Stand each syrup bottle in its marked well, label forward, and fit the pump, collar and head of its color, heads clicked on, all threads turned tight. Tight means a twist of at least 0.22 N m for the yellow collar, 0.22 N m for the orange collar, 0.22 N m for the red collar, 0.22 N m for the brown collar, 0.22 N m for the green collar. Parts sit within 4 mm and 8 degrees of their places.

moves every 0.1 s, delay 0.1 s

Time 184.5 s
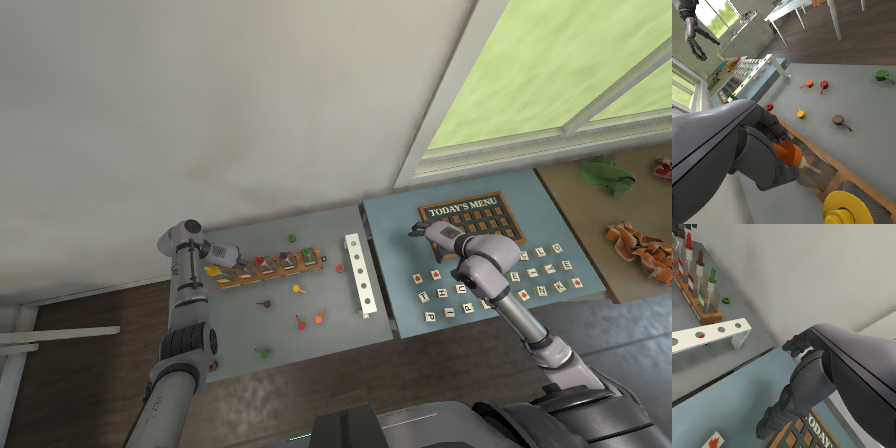C568 R577676299500600500441500581096t515488623i526605624m505606625r484606622l460602603e626628206 L413711292500600502408499539030t516476624i522431625m505432625r488457556l472460551e429638239

L501500500498557500500
L501500500498547500500
L501500499499529501500
hold
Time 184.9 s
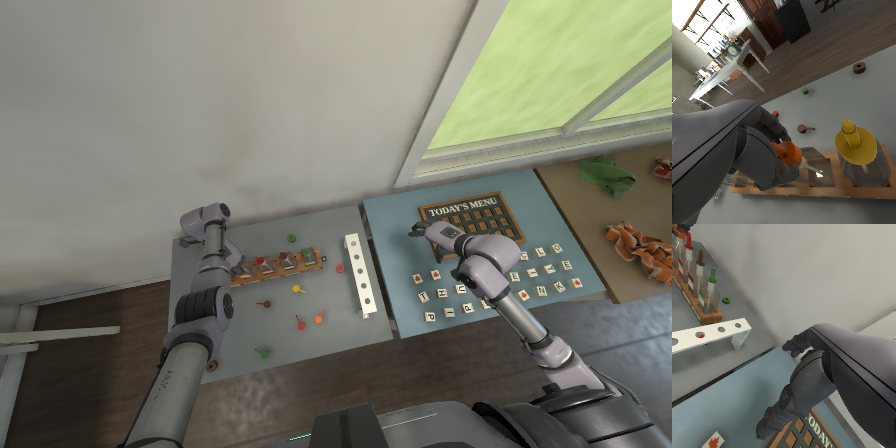C568 R577676299500600500441500581096t515488623i526605624m505606625r484606622l460602603e626628206 L413711292501600500450500587030t516476624i522431625m505432625r488457556l472460551e438631252

hold
hold
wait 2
L501500501
hold
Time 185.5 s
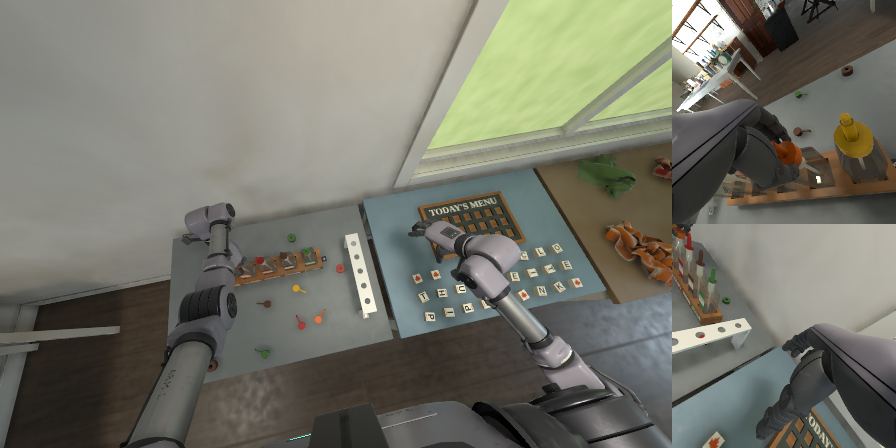C568 R577676299500600500441500581096t515488623i526605624m505606625r484606622l460602603e626628206 L413711292500600500452500587030t516476624i522431625m505432625r488457556l472460551e438631252

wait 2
Lt500487497i499507498m500506498
L501500500500499500500t500499500i500500501m500501500
L501500500500494500500t500501500i500499500m500499500
L500500500500486500500
